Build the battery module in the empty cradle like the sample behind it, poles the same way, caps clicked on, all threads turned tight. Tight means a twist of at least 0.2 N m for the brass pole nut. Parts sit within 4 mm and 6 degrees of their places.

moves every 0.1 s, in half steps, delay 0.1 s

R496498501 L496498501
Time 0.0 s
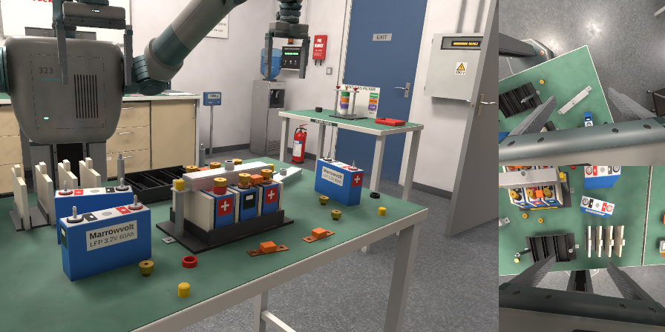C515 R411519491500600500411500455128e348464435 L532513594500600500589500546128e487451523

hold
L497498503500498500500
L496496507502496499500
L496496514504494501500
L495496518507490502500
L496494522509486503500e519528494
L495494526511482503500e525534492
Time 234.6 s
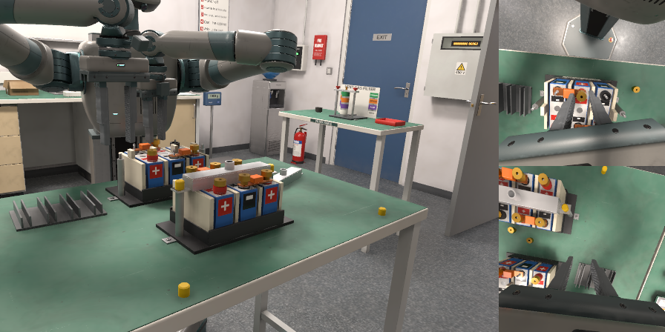C515 R432546458500600500426500433044e347482459 L435560534500600501550499587035e519493531

L501498502500346500500e506454519
L501498502500346500500
L501498502500346500500
L499500502500346500500e499452519
L499498502498346501500
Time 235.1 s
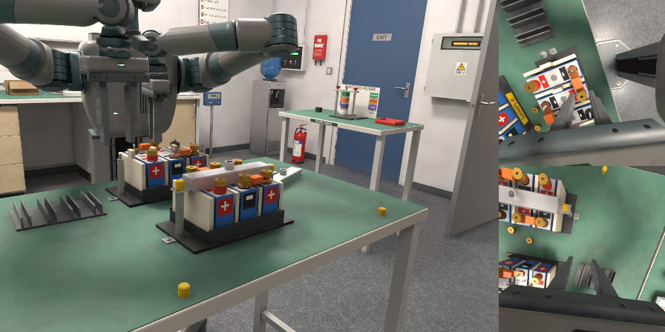C515 R432546458500600500426500433044e347482459 L435560534499600501444499583035e519482534

L499498502498346501500
L501498502498348501500
L501498502500348500500e491450519
L501498502500346500500
L501498502500346500500
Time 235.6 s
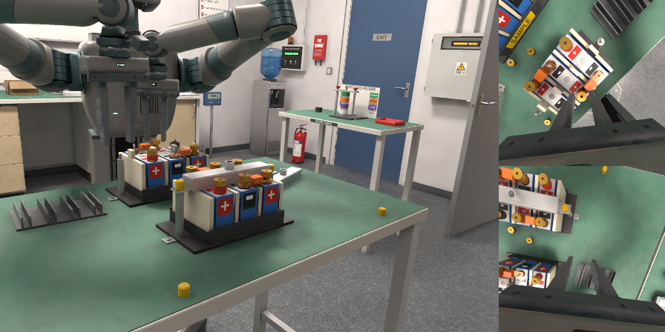C515 R432546458500600500426500433044e347482459 L435560534500600499401499488035e517472538

L501498502500346500500e479444521
L501498502500346500500
L501498502500360500500
L499498502500406500500
L499498502500452500500
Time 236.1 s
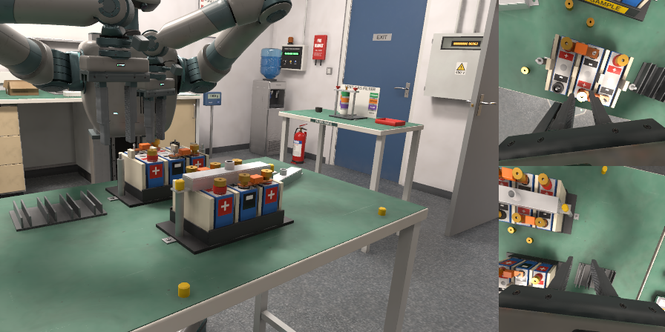C515 R432546458500600500426500433044e347482459 L435560534500600499464500407035e512459542

hold
hold
L501500504
L501500504498502501465
L501500504498536501500
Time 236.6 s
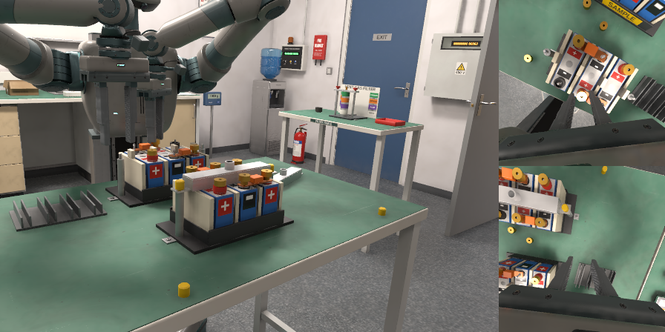C515 R432546458500600500426500433044e347482459 L435560534500600500476500403035e511457543

L501498502500584500500
L501498502500626500500e528552483
L501498502500646500500
L499500502500652500500
L499500502500654500500
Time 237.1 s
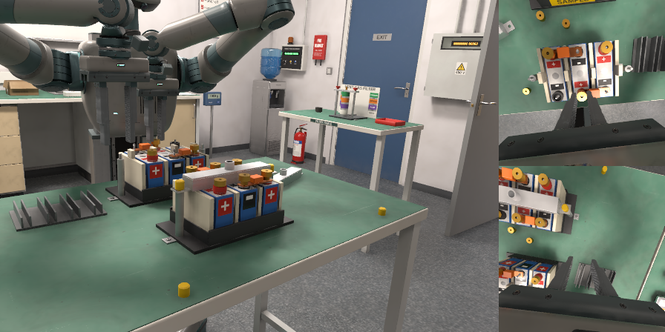C515 R432546458500600500426500433044e347482459 L435560534500600499419499441024e514464541

L499500504500654500500e521560481
L499500504500654500500
L499500504501654502500
L499500504501654502500e519558486
L499500504501654502500
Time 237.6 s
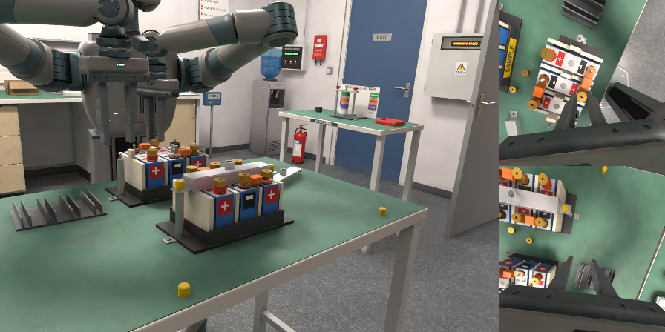C515 R432546458500600500426500433044e347482459 L435560534500600500411500546024e518475537

L499500504501654502500
L499500504500654500500
L499500504502654499500e506556484
L499500504502654499500
L499500504502654499500
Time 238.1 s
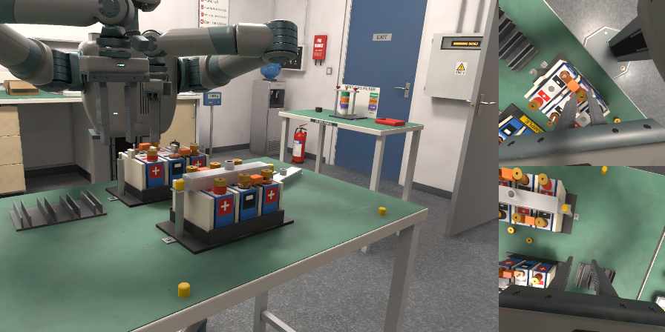C515 R432546458500600500426500433044e347482459 L435560534500600500502500600024e519486533

L499500504502654499500e502552485
L499500504502654499500
L499500504500654500500
L501500504500654500500e499550490
L501500504500656500500
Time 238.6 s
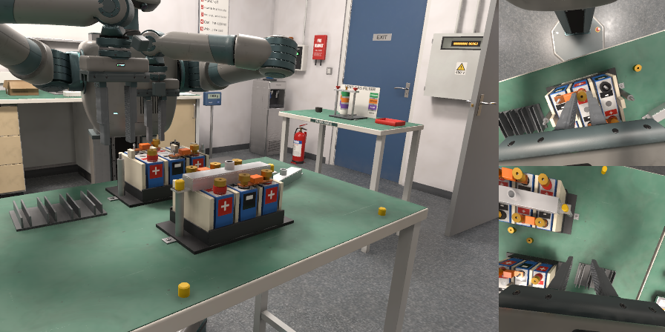C515 R432546458500600500426500433044e347482459 L435560534500600500590499543024e519496530

L501500504500656500500
L501500504500654500500e495550491
L501500504499654498500
L501500504499652498500
L501500504499650498511
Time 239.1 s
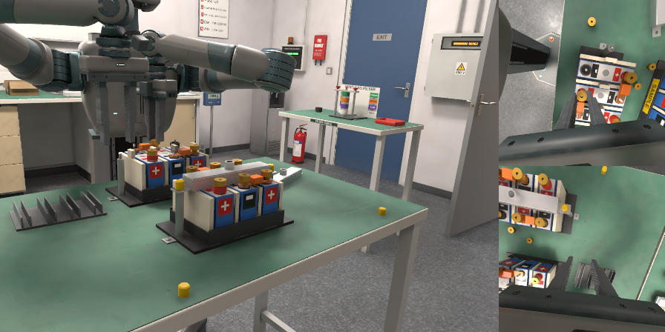C515 R432546458500600500426500433044e347482459 L435560534500600500578499437024e518506527

L501500504500590500500e498526499
L501500502500496500500
L501498502500412500500
L499498502500368500500
L499498502500356500500
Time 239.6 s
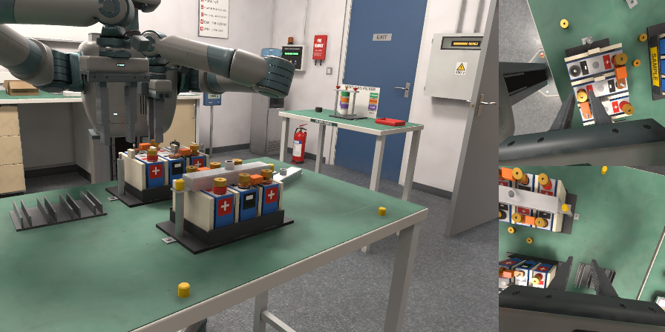C515 R432546458500600500426500433044e347482459 L435561534501600500563499423035e517510527

L499498502500354500500e510458512
L501498502500352500500
L501498504500352500500
L499498504500352500500e513458515
L499498504500352500500
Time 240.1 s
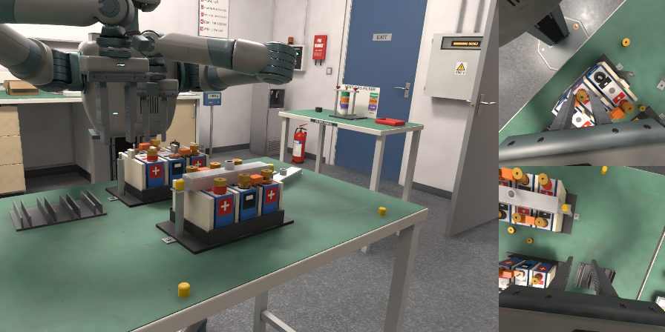C515 R432546458500600500426500433044e347482459 L435561534501600501598499517035e518501529

L499498502500352500500
L499498502501352502500e510460518
L501498502499352502500
L501498502498352501500
L501498502500354500500e506454519
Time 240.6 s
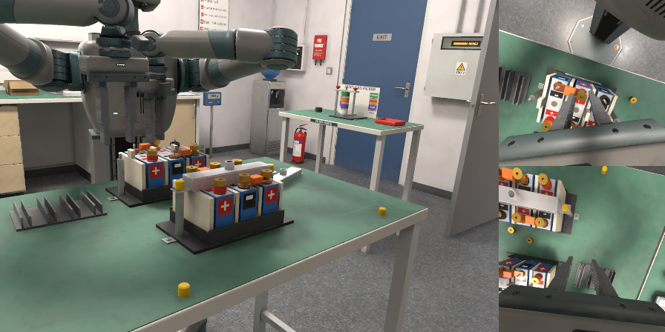C515 R432546458500600500426500433044e347482459 L435561534500600501532499595035e519491531

L499498502500354500500
L499498502500352500500
L499498502500352500500
L501498502498352501500
L501500502498352501500e498454520
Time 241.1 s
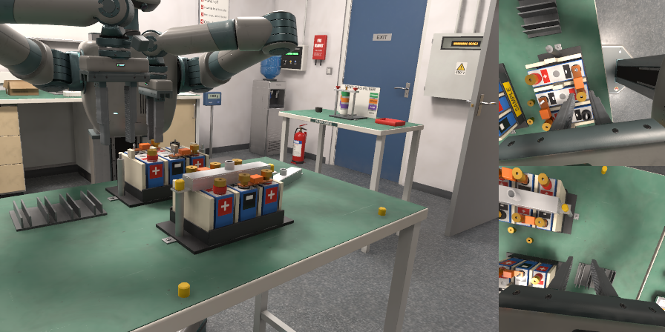C515 R432546458500600500426500433044e347482459 L435561534500600501433499574035e519481535

L501498502498352501500
L499498502500352500500
L499498502500352500500e489450518
L501498502500352500500
L501498502500350500500
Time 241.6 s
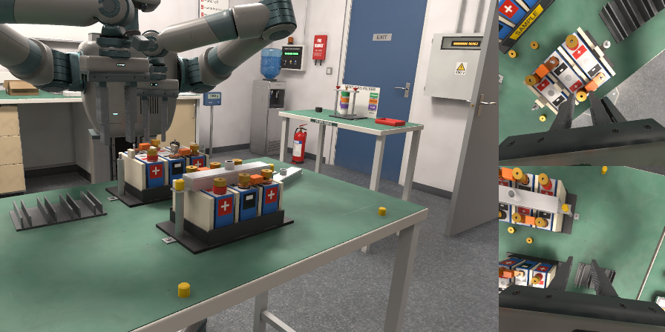C515 R432546458500600500426500433044e347482459 L435561534500600499403500476035e516471538

L501498502500374500500e484454517
L501498502500420500500
hold
hold
hold
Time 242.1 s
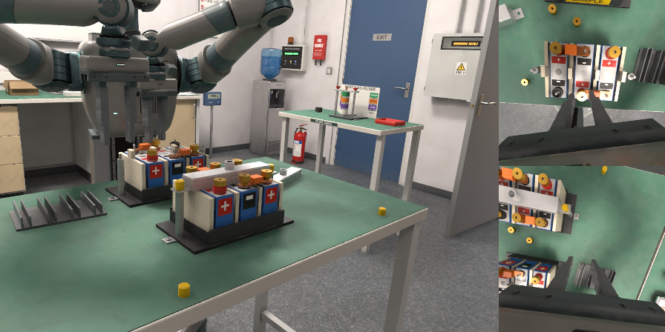C515 R432546458500600500426500433044e347482459 L435560534500600499439500421035e513462541

hold
L499500502498546501465
L499500502498592501500
L499500502500630500500
L499500502500642500500e524556482
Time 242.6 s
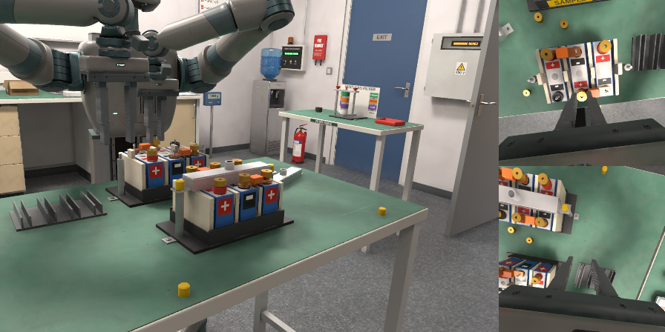C515 R432546458500600500426500433044e347482459 L435560534500600499418499442023e514464541

L499500502500646500500
L499500502500646500500
L499500502500646500500
L499500502501646502500e514556485
L499500502501646502500
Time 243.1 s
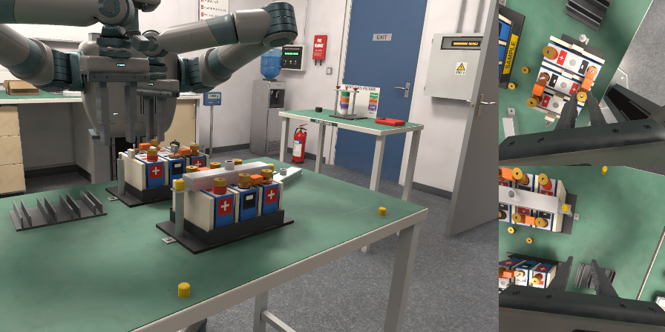C515 R432546458500600500426500433044e347482459 L435560534500600500409500541023e518475537

L499500504501644502500
L499500504501644502500
L499500504500644500500e509552487
L499498504500646500500
L499498504500644500500
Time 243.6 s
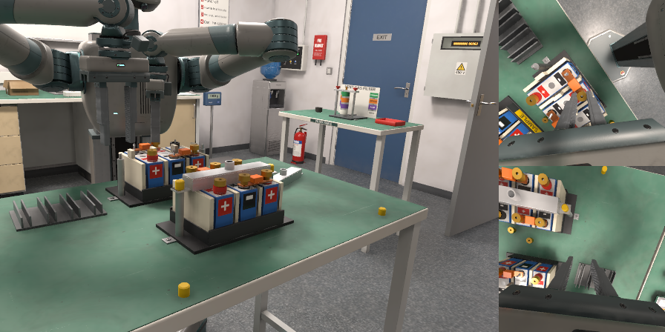C515 R432546458500600500426500433044e347482459 L435561534500600500490500600023e519486533

L499498504502644499500
L499498504502644499500e502546487
L499498504502646499500
L499498504500642500500
L499498504500628500500
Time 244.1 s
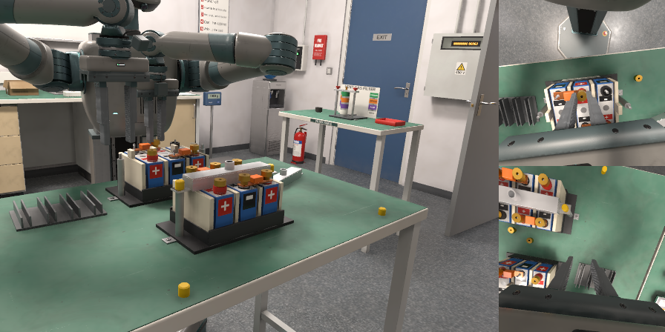C515 R432546458500600500426500433044e347482459 L435561534500600500581499559023e519495530

L499498504500610500500
L499498504500598500500e498532494
L501498504500592500500
L501498504500590500500
L501498504500590500500
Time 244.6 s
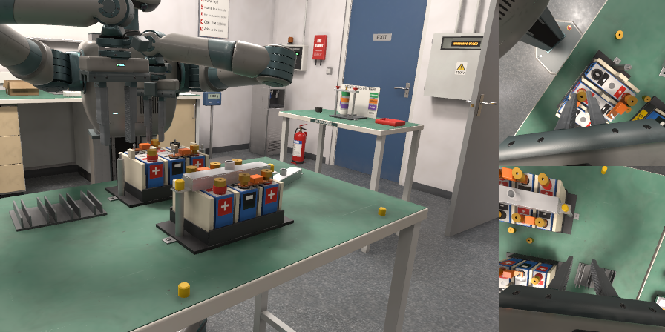C515 R432546458500600500426500433044e347482459 L435561534501600500599500485023e518502528

L501498504500590500500e499522498
L501498504499586498500e503490503
L501498502500492500500e505504503
hold
L501498502
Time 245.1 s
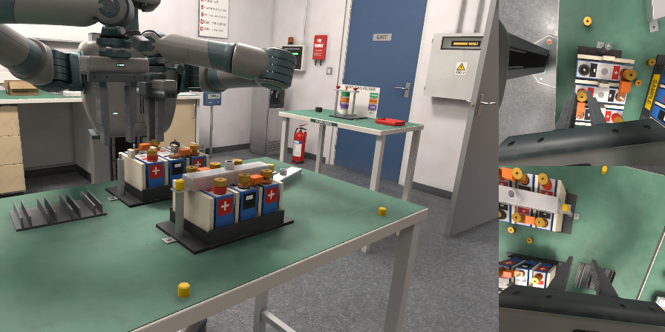C515 R432546458500600500426500433044e347482459 L435561534501600500584499446024e518504528

hold
hold
L501498502500508500500
L501498502500518500500
L501498502500520500500
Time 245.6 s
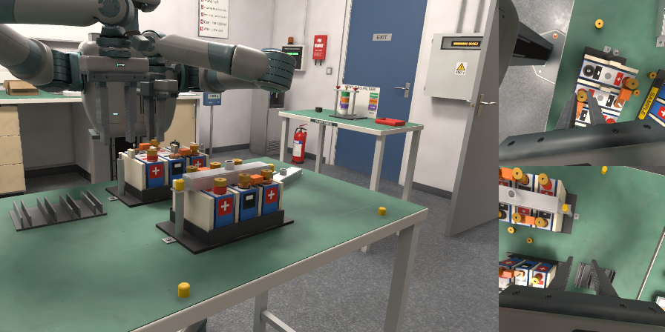C515 R432546458500600500426500433044e347482459 L435561534500600500590500456023e518506528

hold
hold
hold
hold
L501498502498502501511
hold
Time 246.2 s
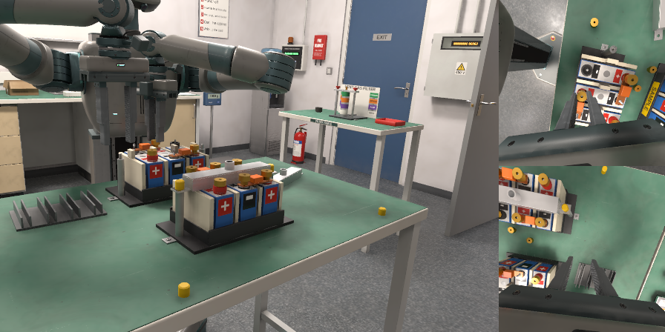C515 R432546458500600500426500433044e347482459 L435561534500600500586500450023e518507527

hold
hold
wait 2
L507484502500496500500
L519472501500490500500e523474520
L551464495500476500500e558444553
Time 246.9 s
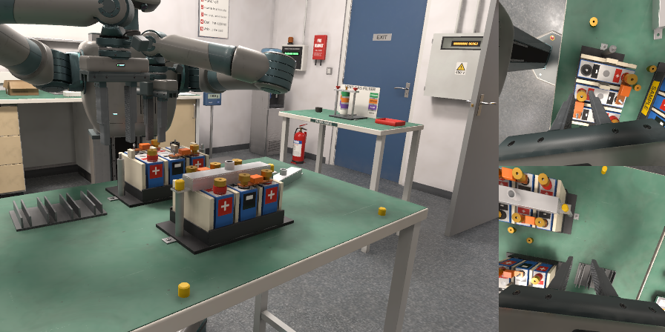C515 R432546458500600500426500433044e347482459 L435560534500600500586500449034e518507528

L583468492500462500510e588446582
L612474489500448500500e609466605
L628478488500440500500e613492616
L635482490500436500500e606504622
L636482494500434500500e600508629
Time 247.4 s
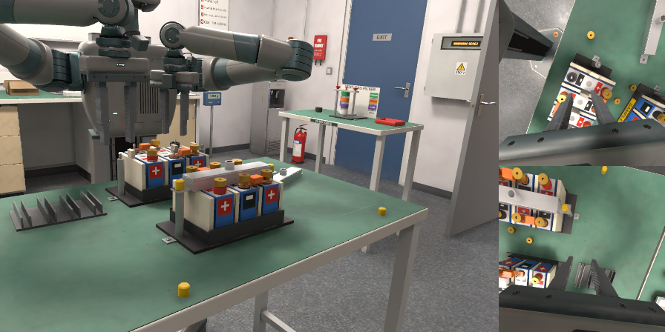C515 R432546458500600500426500433044e347482459 L452554531500600500597500475044e535498543

L635484503499432498500e588504630
L633484510499430498500
L629484519499430498500
L628484528500428500500
L625484539502426499500
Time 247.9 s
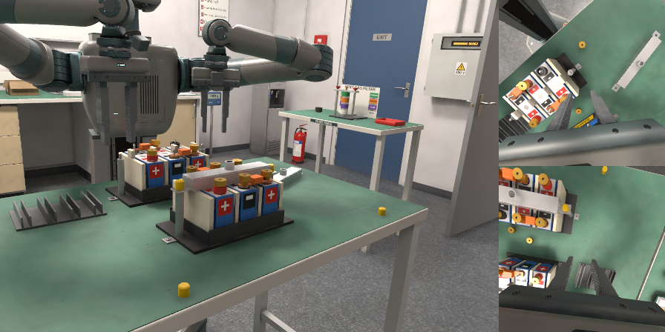C515 R432546458500600500426500433044e347482459 L480551531500600500597500524044e553499571

L621482547502426499500e542504638
L617482554501426498500
L610482559499428498500
L592486556499438498500
L572488545499452498500
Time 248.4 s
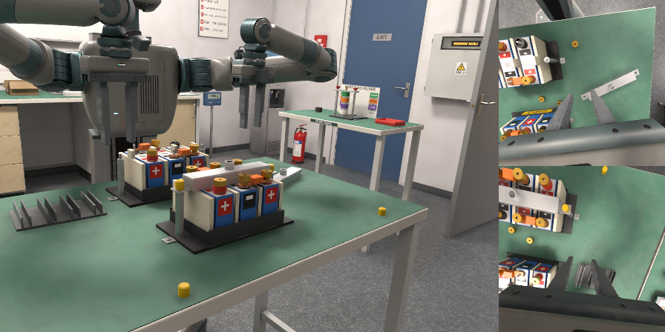C515 R432546458500600500426500433044e347482459 L506548541499600500571500570044e562501600

L542492527501472498500
L519494513501486498500
hold
L498498501
hold
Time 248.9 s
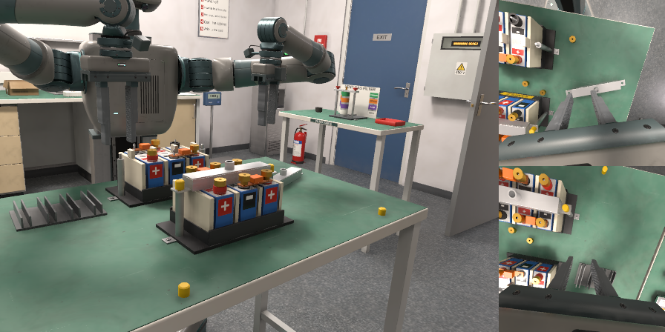C515 R432546458500600500426500433044e347482459 L516546546500600501554500584044e564502612

hold
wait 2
L496498499
hold
hold
L496498501
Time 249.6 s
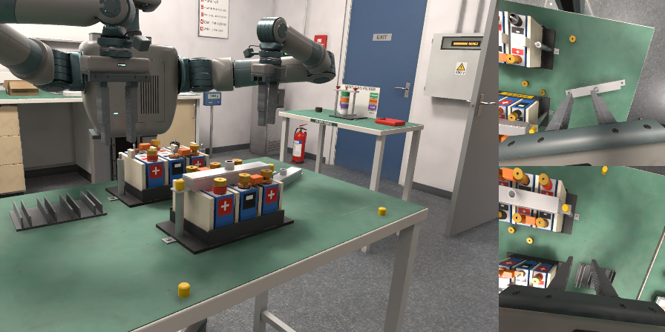C515 R432546458500600500426500433044e347482459 L516547546500600501554499584044e563502612

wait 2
R517516520
R539534540
R566560566
R583574579
R594584589e609532500
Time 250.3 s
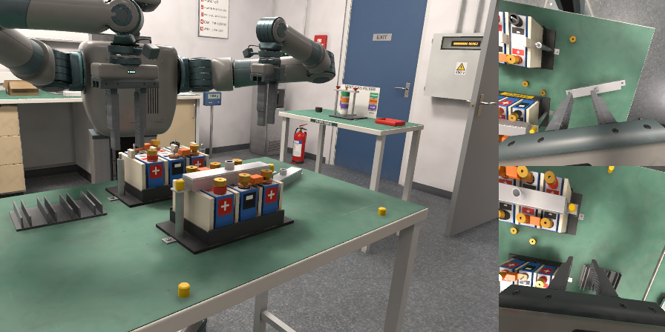C515 R438551463500600500426500433044e353484458 L515546546500600501554499584044e564502611

R597586592e617534506
R597586594e621534513
R597586594
R597586594
R594584591
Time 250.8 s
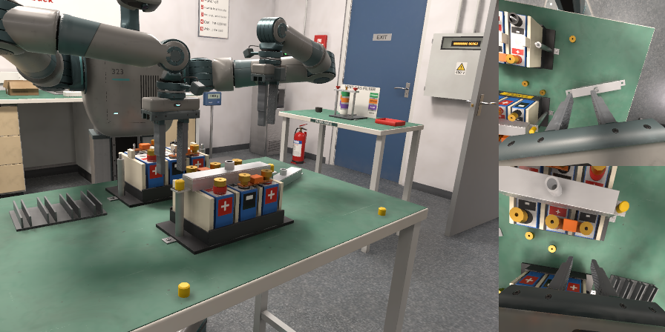C515 R458569482499600500426499433044e377490460 L516547546500600501554499584044e564502611

R580572578
R563558562
R537534539
hold
hold
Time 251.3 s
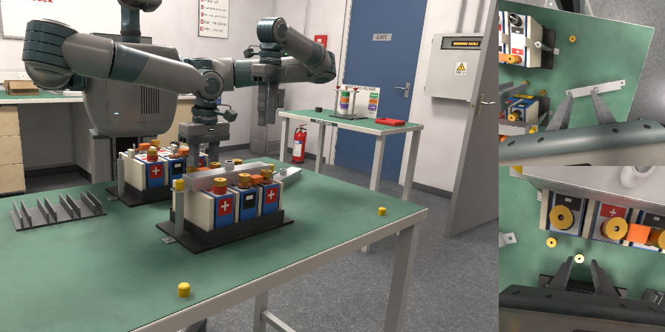C515 R474584497499600500426499433044e398499465 L516547546500600501554499584044e563502611

hold
hold
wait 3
R498498499
hold
hold
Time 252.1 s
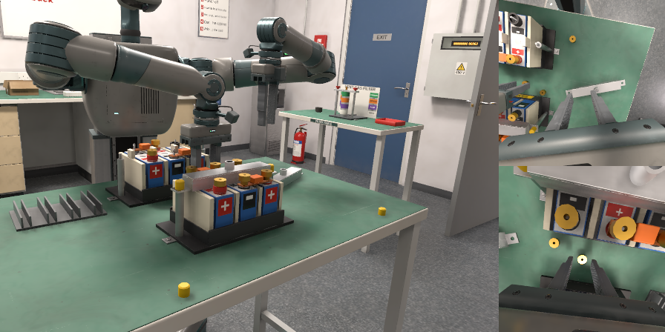C515 R475584497500600500426500433044e398500466 L516547546500600501554499584044e563502611

hold
R496512501
R496526501
R496532501
R498526501
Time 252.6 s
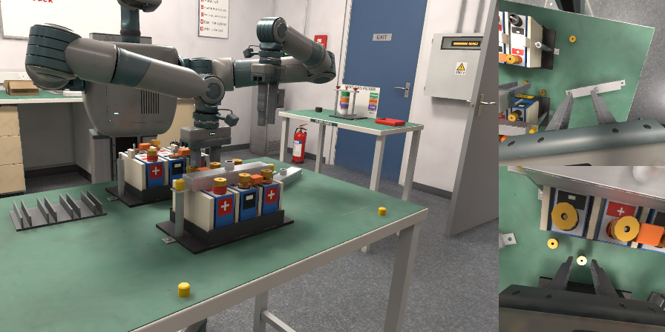C515 R475587497500600500426500433044e398501465 L516547546500600501554499584044e563502611

R498516499
R498508501
hold
hold
R498498501499500498465
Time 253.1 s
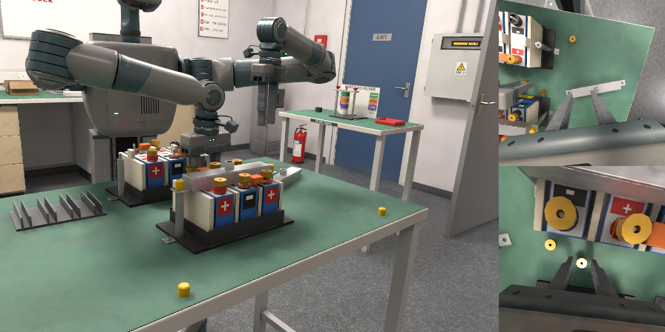C515 R475590497500600500426500433044e399503465 L516547546500600501554499584044e563502611

hold
R496500501
R496500501500500500500
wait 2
R495476504500496500500
R488448508500490500500e492462502
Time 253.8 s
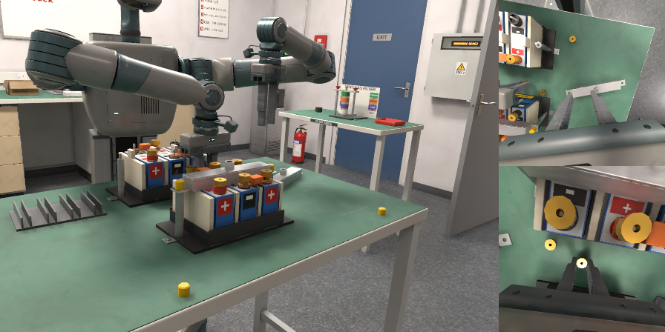C515 R475590497500600500426500433025e398503465 L516547546500600501554499584044e563502611

R474408516500478500500e482438501
R459380525500464500500
R446366535500450500500
R437364540500442500500
R430374544501436502500
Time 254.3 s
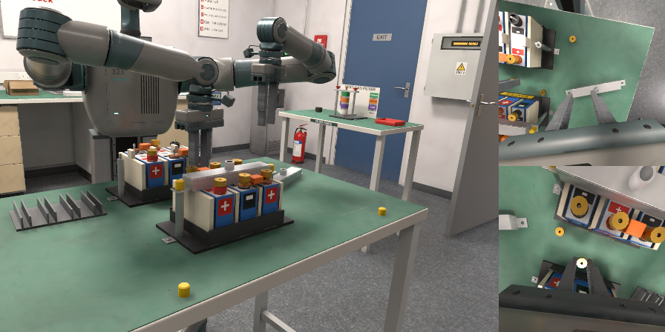C515 R470573501501600500439500421025e393492465 L516547546500600501554499584044e563502611

R430386544501436502500
R432420544501436502500
R437456542501440502500e472482496
R450496534501452502500
R463518524501468502500
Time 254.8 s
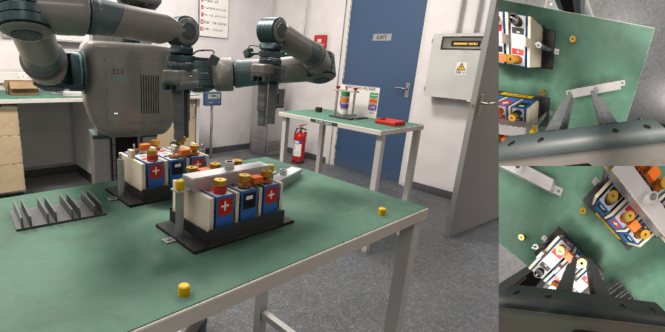C515 R456552510501600500480500402025e384481464 L515547546500600501554499584044e563502611

R479520513500482500500
hold
hold
hold
hold
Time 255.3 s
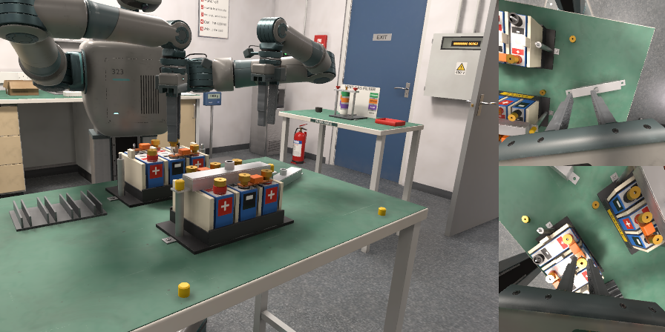C515 R452555513500600500496500400025e383483463 L516547546500600501554499584044e563502611

R498500501
R499506502502500499500
R499510502
R499512502
R498512501
R498514501
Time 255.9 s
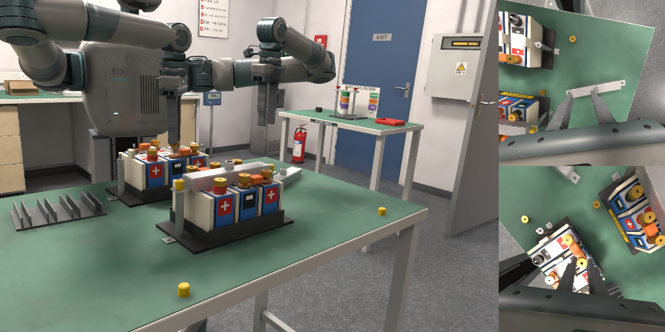C515 R452557513500600501496501400025e383484463 L516547546500600501554499584044e563502611

R498514501
R496514501
R496512501499500498500
hold
hold
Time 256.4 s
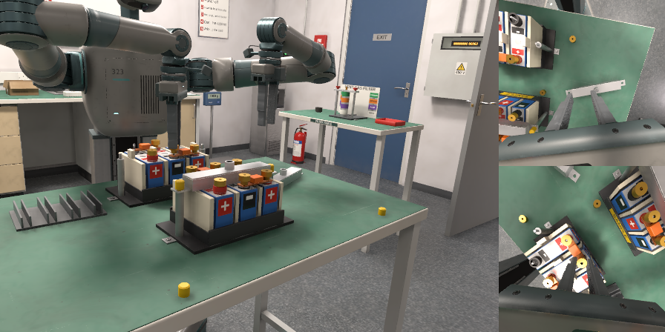C515 R452560513501600501495501400025e383486463 L516547546500600501554499584044e563502611

hold
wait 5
R498498501500548500500
R498498501500598500500
R498498501500638500500e497464509
R498498501500648500500
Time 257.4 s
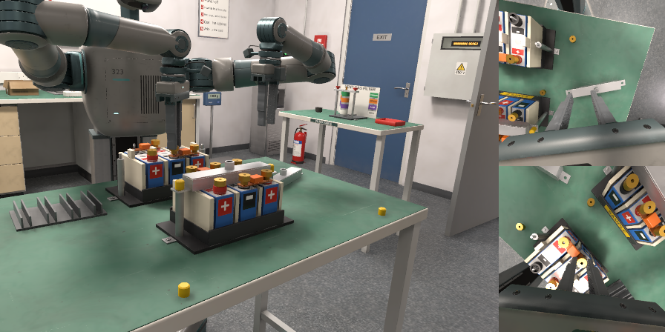C515 R452560513501600500474501403025e383486463 L516547546500600501554499584044e563502611

R498498501500650500500e498454515
R496498501500650500500
R496498501500652500500e499454519
R496498501500652500500
R496498501500652500500
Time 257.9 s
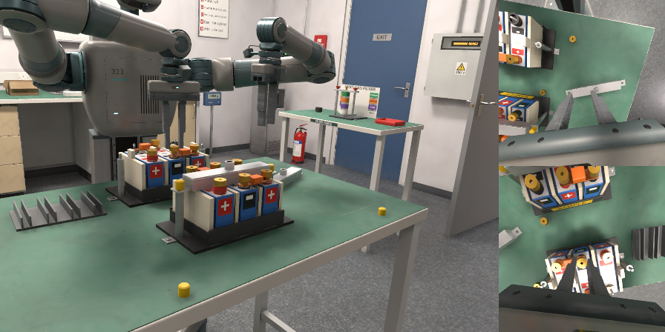C515 R452560513501600499403501477025e383476466 L516547546500600501554499584044e563502611

R498498501500650500500e505452524
R498498501500650500500
R498498501498650501500
R498498501498652501500e508448533
R498498501498652501500
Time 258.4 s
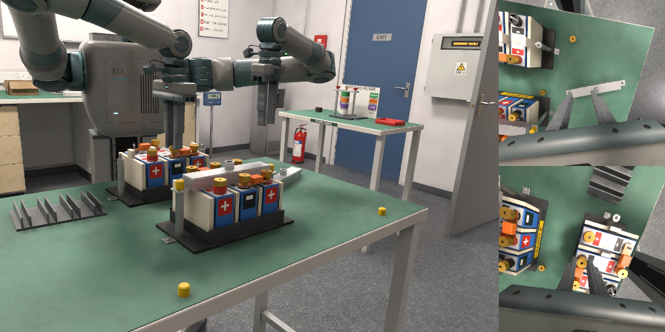C515 R452560513500600499435500576025e384466471 L515546546500600501554499584044e563502611

R498498501498652499500e506444540
R498498501498652499500
R498498501498650499500e508440546
R498498501498650499500
R498498501498650501500
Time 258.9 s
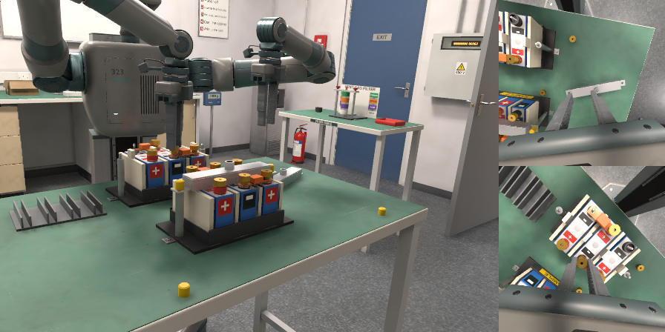C515 R452560513498600500537500593025e385455479 L515547546500600501554499584044e563502611

R498498501498652501500e515438562
R498498501498652501500
R498498501498652501500
R498498501498650501500
R498498501500636500510
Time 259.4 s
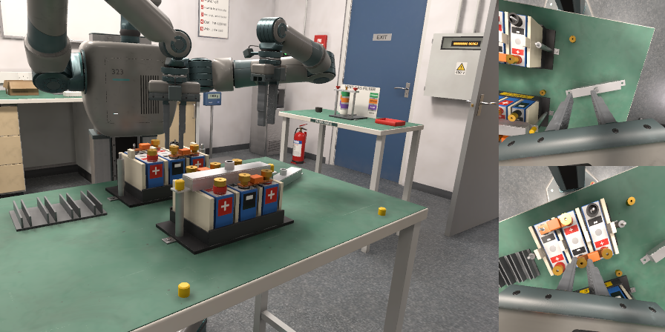C515 R452560513499600501600501509025e387442492 L515547546500600501554499584044e563502611

R496498501500554500500
R496498499500460500500
R496498499500384500500
R495500497500354500500
R498498499500346500500e489562428
